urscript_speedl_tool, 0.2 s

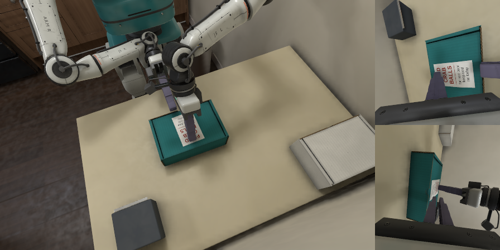R -82 562 348, 33 24 -91, 8 -97 -23, 10. L -18 577 242, 10 90 -42, -31 42 85, 0. Camera 1471, -5 90 44, 100 5 0

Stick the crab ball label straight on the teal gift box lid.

speedl(in_tool([-0.200, 0.094, -0.010, 0.00, 0.01, 0.01]), a=5) # right
rq_move(155) # right
speedl(in_tool([0.005, 0.051, -0.059, 0.00, 0.00, 0.00]), a=5) # left
rq_move(255) # left
